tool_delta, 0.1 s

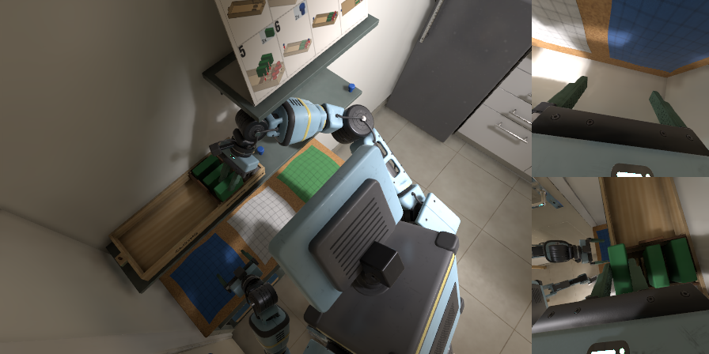R -146 794 375, -41 82 -40, -70 0 71, 29. L -169 1122 196, -58 57 58, -70 1 -71, 110. Base. Camera 1978, -4 90 44, 100 4 0

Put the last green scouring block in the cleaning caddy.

R499516501500500500497 L500500499 B500500500
